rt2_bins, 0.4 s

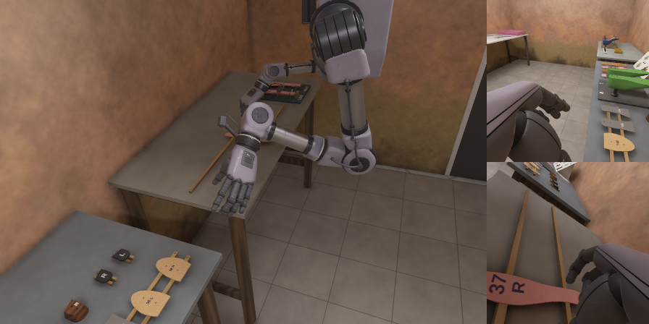R 346 -300 878, 14 4 -99, 67 73 12, 33, tips 15 14 111, 24 79 112, 5 44 74, -11 40 66, -27 38 59. L 328 399 1053, 58 21 -79, 28 -96 -5, 96, tips 15 12 123, 26 -105 124, 5 -106 125, -16 -106 122, -40 -102 103. Base. Camera 117 1038 1628, 17 -79 -58, -99 -14 -9

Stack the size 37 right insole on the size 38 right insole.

0 125 151 114 128 152 179 168 128 128 128 128 128 128 128 128 128 128 128 128 128 128 128 128 128 128 128 128 128 0 128 128 128 128 128 128 128 128 128 128 128 128 128 128 128 128 128 128
